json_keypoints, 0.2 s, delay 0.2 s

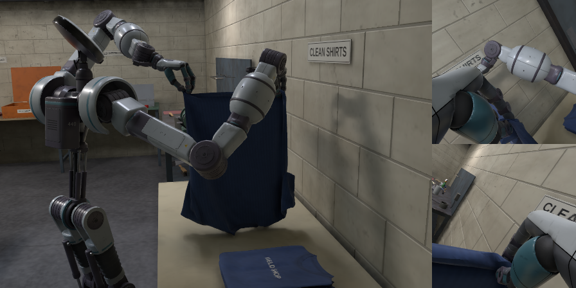R 517 -673 602, 47 14 -87, 83 26 49, 1, tips 22 48 151, 25 71 154, 6 68 154. L 240 -394 627, 14 -41 -90, -29 85 -44, 0, tips 23 -51 152, 34 -68 155, 6 -63 153. Base. Camera -1045 -1544 774, 77 60 -22, 61 -79 -3
{"right": {"points": [461.2, -689.8, 706.5, 508.9, -675.2, 596.9, 526.1, -669.9, 607.0], "thumb": [21.7, 48.4, 151.4], "index": [24.6, 70.5, 154.5], "middle": [6.3, 68.4, 154.4]}, "left": {"points": [222.6, -344.8, 734.9, 236.9, -385.5, 622.5, 242.7, -402.6, 631.2], "thumb": [23.4, -51.5, 151.9], "index": [34.1, -68.5, 155.1], "middle": [5.5, -63.3, 153.1]}, "base": [0.0, 0.0, 0.000]}

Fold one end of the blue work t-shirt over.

{"right": {"points": [508.6, -644.3, 642.8, 554.8, -630.4, 532.5, 571.6, -625.2, 542.0], "thumb": [25.6, 77.1, 138.5], "index": [28.4, 46.8, 144.2], "middle": [6.8, 56.7, 148.5]}, "left": {"points": [269.7, -303.7, 672.1, 283.7, -339.3, 557.9, 290.5, -356.4, 565.8], "thumb": [25.5, -81.3, 137.8], "index": [29.1, -45.3, 144.2], "middle": [6.4, -55.2, 149.1]}, "base": [0.1, 0.0, 0.000]}
